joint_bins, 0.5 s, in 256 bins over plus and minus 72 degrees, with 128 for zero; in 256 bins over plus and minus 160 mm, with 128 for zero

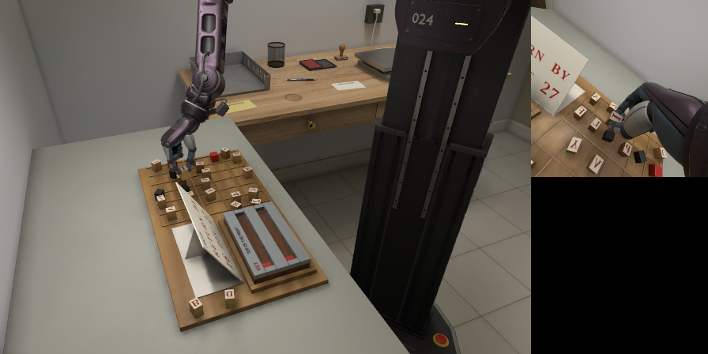R joints 23 87 -83 101 -22 -23 140, 327 -440 95, 10 18 -98, 89 -46 0, 4, tips 13 27 104, 13 51 105, 5 37 54, -8 33 49, -18 34 44. Torso joints 821. Base. Camera 874 130 591, -70 -44 -56, -54 84 0

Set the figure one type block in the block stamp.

116 121 150 133 81 171 110 0 128 128 128 128 128 128 128 128 128 128 129 127 128 128 128 128 128 128 128
